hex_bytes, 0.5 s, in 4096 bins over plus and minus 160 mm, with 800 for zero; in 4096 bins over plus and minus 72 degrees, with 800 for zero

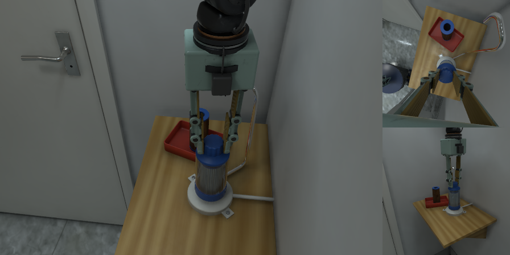R 47 508 489, 0 100 0, 100 0 3, 43. Camera 711, 0 69 72, 100 0 0

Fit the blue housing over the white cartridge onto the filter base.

800801804803803CCED31
